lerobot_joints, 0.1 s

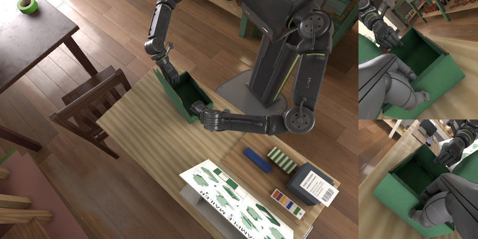R joints 58 41 -76 87 104 -56 -64, 487 -91 41, 0 11 -99, -7 99 11, 0, tips 13 30 104, 14 46 103, 5 39 50, -8 36 47, -18 35 43. L joints 53 45 -71 91 103 -56 -62, 478 115 43, 0 -12 -99, 1 99 -12, 1, tips 14 -28 104, 15 -44 102, 5 -39 51, -9 -36 47, -19 -35 43. Torso joints 731. Base. Camera 703 516 1071, -11 -38 -92, -85 52 -11
{"right_j1.pos": 57.5, "right_j2.pos": 41.0, "right_j3.pos": -75.8, "right_j4.pos": 87.3, "right_j5.pos": 104.4, "right_j6.pos": -55.8, "right_j7.pos": -64.0, "right_grip.pos": 0, "right_thumb_x.pos": 13.4, "right_thumb_y.pos": 30.4, "right_thumb_z.pos": 104.0, "right_index_x.pos": 14.0, "right_index_y.pos": 46.1, "right_index_z.pos": 103.2, "right_middle_x.pos": 5.3, "right_middle_y.pos": 38.5, "right_middle_z.pos": 50.4, "right_ring_x.pos": -8.2, "right_ring_y.pos": 36.1, "right_ring_z.pos": 46.9, "right_little_x.pos": -18.3, "right_little_y.pos": 35.5, "right_little_z.pos": 43.1, "left_j1.pos": 53.3, "left_j2.pos": 45.2, "left_j3.pos": -71.1, "left_j4.pos": 91.2, "left_j5.pos": 102.6, "left_j6.pos": -55.8, "left_j7.pos": -61.6, "left_grip.pos": 1, "left_thumb_x.pos": 13.8, "left_thumb_y.pos": -27.9, "left_thumb_z.pos": 103.7, "left_index_x.pos": 14.7, "left_index_y.pos": -43.9, "left_index_z.pos": 102.1, "left_middle_x.pos": 5.4, "left_middle_y.pos": -38.7, "left_middle_z.pos": 51.2, "left_ring_x.pos": -8.8, "left_ring_y.pos": -36.1, "left_ring_z.pos": 47.2, "left_little_x.pos": -18.7, "left_little_y.pos": -35.0, "left_little_z.pos": 43.2, "t1.pos": 730.6, "forward.pos": 0.0, "left.pos": 0.0, "turn_left.pos": 0.0}

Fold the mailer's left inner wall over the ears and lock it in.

{"right_j1.pos": 56.8, "right_j2.pos": 40.3, "right_j3.pos": -76.0, "right_j4.pos": 85.7, "right_j5.pos": 104.6, "right_j6.pos": -55.7, "right_j7.pos": -65.1, "right_grip.pos": 0, "right_thumb_x.pos": 17.6, "right_thumb_y.pos": 63.4, "right_thumb_z.pos": 85.3, "right_index_x.pos": 19.6, "right_index_y.pos": 20.4, "right_index_z.pos": 87.4, "right_middle_x.pos": 5.0, "right_middle_y.pos": 37.3, "right_middle_z.pos": 53.2, "right_ring_x.pos": -8.4, "right_ring_y.pos": 36.4, "right_ring_z.pos": 47.3, "right_little_x.pos": -18.1, "right_little_y.pos": 35.6, "right_little_z.pos": 43.2, "left_j1.pos": 53.9, "left_j2.pos": 44.0, "left_j3.pos": -72.1, "left_j4.pos": 90.2, "left_j5.pos": 101.0, "left_j6.pos": -56.2, "left_j7.pos": -60.4, "left_grip.pos": 0, "left_thumb_x.pos": 17.0, "left_thumb_y.pos": -60.1, "left_thumb_z.pos": 86.5, "left_index_x.pos": 18.6, "left_index_y.pos": -22.6, "left_index_z.pos": 88.6, "left_middle_x.pos": 5.4, "left_middle_y.pos": -37.8, "left_middle_z.pos": 52.0, "left_ring_x.pos": -9.1, "left_ring_y.pos": -36.4, "left_ring_z.pos": 47.6, "left_little_x.pos": -18.4, "left_little_y.pos": -35.0, "left_little_z.pos": 43.3, "t1.pos": 729.7, "forward.pos": 0.0, "left.pos": 0.0, "turn_left.pos": 0.0}
